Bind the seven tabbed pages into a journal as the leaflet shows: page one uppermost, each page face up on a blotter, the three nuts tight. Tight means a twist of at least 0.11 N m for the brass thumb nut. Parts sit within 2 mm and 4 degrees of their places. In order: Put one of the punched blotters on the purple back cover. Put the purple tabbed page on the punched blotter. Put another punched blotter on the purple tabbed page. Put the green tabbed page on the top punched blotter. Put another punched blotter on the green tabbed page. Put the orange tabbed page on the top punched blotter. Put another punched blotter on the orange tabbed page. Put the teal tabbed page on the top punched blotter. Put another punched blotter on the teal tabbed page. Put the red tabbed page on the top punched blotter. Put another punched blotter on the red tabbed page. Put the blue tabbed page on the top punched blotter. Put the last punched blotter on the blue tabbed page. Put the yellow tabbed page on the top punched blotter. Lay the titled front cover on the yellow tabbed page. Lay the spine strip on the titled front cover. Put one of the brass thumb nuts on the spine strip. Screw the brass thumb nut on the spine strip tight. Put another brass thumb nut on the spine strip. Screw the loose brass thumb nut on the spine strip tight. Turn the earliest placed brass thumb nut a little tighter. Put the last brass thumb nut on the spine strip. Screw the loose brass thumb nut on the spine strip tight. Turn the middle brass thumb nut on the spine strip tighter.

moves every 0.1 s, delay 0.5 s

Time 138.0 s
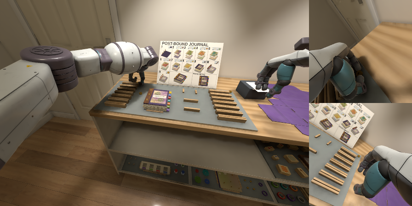C537 R611561350500600501518499598040t522528653i530588654m506588654e664523224 L468603438496600503590505456006t524462633i527426635m509445591e422535335

L504462486499498500500t500496499i500504499m500499497
L507465478499497500500i501504499
L511476466499495500500t501495498i501505498m500499499e488485495
L515485455499494500500t501495498m500499498e487486495
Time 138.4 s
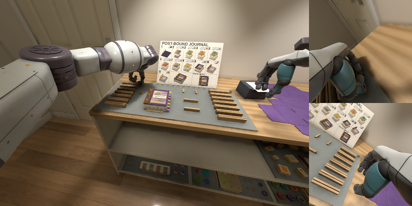C537 R611561350500600501518499598040t522528653i530588654m506588654e664523224 L468601438496600503590505456005t524462633i527426635m509446586e421534335

L518494447499493500500t501494498i501506497e490476494
L520498444499493499500m500500498e497461492
L520500441498492499500t501493498i501507497e502454490
L520499440497492500500e503464491
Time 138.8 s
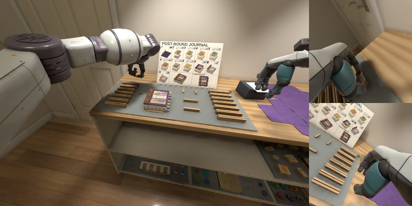C537 R611562350500600501518499598040t522528653i530588654m506588654e664523224 L469587433496600503591505459005t524461633i527426636m509445582e419527334

L519501440497492500500i501507497e508470493
L519501443497492499500t501493497e508475494
L518502446497492499500e506486497
L516504451498493500500e505496500
